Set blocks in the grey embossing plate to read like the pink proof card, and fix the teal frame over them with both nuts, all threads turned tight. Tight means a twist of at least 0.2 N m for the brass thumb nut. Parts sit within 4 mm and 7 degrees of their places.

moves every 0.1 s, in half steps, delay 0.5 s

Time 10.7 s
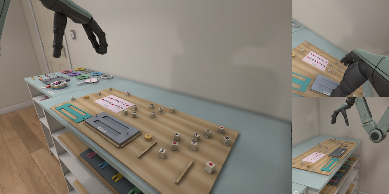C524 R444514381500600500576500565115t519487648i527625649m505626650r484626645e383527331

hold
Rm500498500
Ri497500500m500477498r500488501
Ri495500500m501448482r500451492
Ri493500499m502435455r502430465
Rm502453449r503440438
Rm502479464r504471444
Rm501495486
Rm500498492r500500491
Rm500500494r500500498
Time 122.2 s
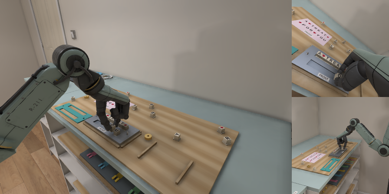C524 R468576365495600493571508570004t519538648i521570651m508553584r487549574e395562300

R504506500
R506504502
R504504500504500496500
R500502496508500492500
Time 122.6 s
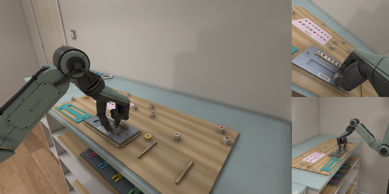C524 R469577365495600494571508570004t519538648i521570651m508553584r487549574e395563300

R498502494510500490500
R498502494508500492500
hold
hold
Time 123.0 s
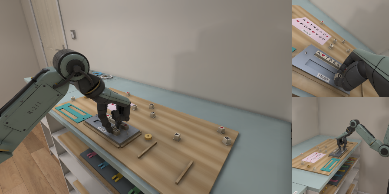C524 R470578365497600496572505569004t519538648i521569650m508553584r487549574e393563299

hold
hold
Ri501498499
Rt500501500i500499500
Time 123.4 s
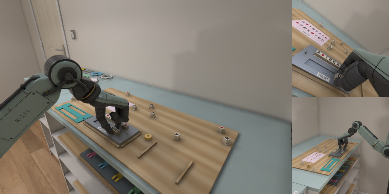C524 R469578364502600501572498569004t519538648i521569650m508553584r487549574e389563296

Rt500499500i500501500
hold
Rt500499500i500501500
Rt500499500
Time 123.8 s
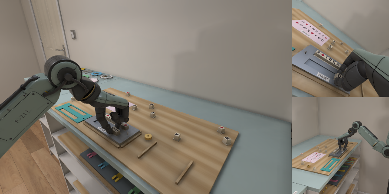C524 R469578364502600501572498569004t519538648i522569650m508553584r487549574e389563295

Rt500497500i499503500
Rt500496500i499504500
Ri499506500m500500502r500500502
Rt500499500m500500503r500500504
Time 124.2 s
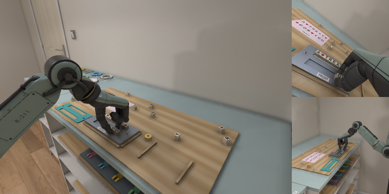C524 R470578364502600501572498569006t519536649i522570651m508553584r487549574e389563295

Rt501501500r500500504
Rt501502500m500500503r500500503
Ri500503499
R500490500t500499500i500504499m499500502r500500501
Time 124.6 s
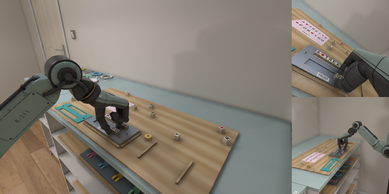C524 R470578364502600501572498569011t519533649i521574651m508553584r487549574e389563295

R502480500t500499500
R512472498498490498500m500500501r500500501
R524472497496478496500i500500501m500500501
R544480494496460492500
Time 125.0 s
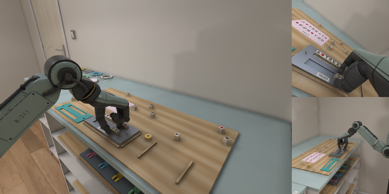C524 R469578364502600501572498569011t520534649i521576650m508552588r487549579e389563295

R560494490494444488500
R568500489495438486500
R569500487497438484500
R569500487499438484500
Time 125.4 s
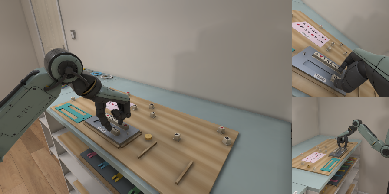C524 R472573364504600500566497575014t519533649i521580650m508553589r487549580e394563298

R571500487501436484500
R573500485503434482500
R573500483505434482500
R573500485505436484500
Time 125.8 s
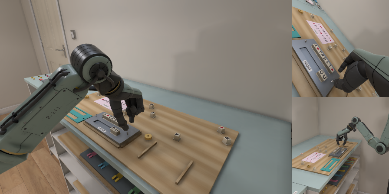C524 R487572362515599501526495596014t520533649i521580651m508552590r487549580e408560301

R567500487507442486500
R559500486506448488500
R555502486506452490500
R550506490506458492500
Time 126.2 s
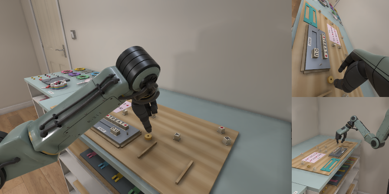C524 R503572359524596513475493597014t520533649i521580651m508553590r487549580e426553302

R544512492506464494500
R534514491506470494500
R520512495504482496500
R508510498500492498500
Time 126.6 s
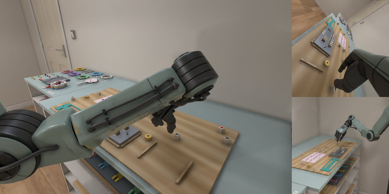C524 R517572356524593529437492578014t520533649i521580651m508552590r487549580e445541303

hold
hold
R498512504
R498522508
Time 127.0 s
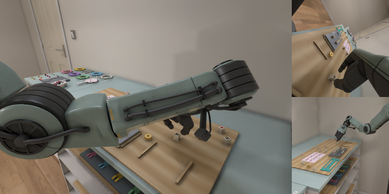C524 R525575355520590538421491561014t520533649i521580651m508552590r487549580e456531303

R500524508
R500520504
R498512502
R498508500t500501500i500497500
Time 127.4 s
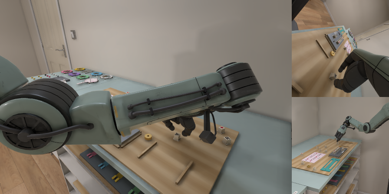C524 R525576356520590538421492560014t520533649i521580651m508552590r487549580e457530304

Rt500505500i500494500
Ri500493500
Rt500504500i501493500
Rt500504500i501493500
